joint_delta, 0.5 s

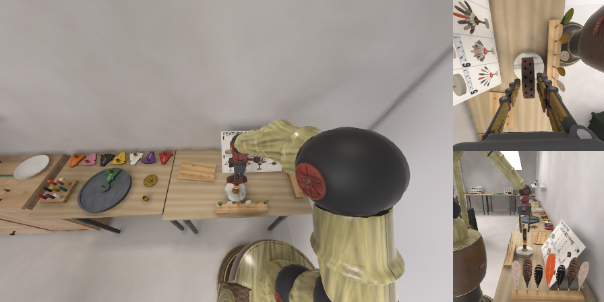R joints -28 0 34 105 0 41 -75, 447 217 209, 1 0 -100, -98 -22 -1, 40. Torso joints 254. Base. Camera 51 208 938, 61 11 -79, 17 -98 0

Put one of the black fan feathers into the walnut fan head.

R544475476501504550543482
